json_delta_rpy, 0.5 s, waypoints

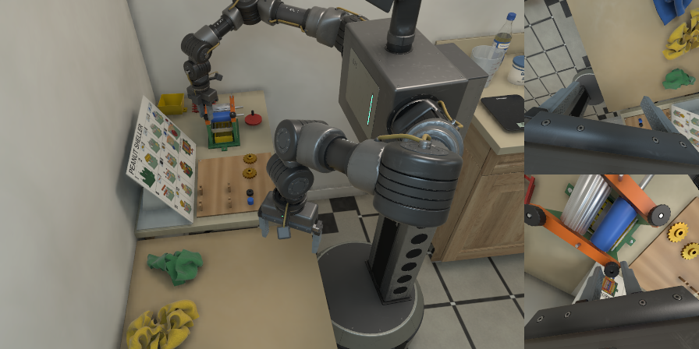R 573 -420 145, 0 0 -100, -73 68 0, 32. L 401 340 314, 1 0 -100, 84 -54 1, 110. Base. Camera 508 874 1059, -7 -71 -70, -99 16 -6

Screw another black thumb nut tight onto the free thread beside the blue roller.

{"right": {"position": {"x": 0.3, "y": 0.1, "z": 0.3}, "rotation": {"roll": -0.4, "pitch": 0.0, "yaw": 70.9}}, "left": {"position": {"x": 0.0, "y": -0.2, "z": -0.2}}}
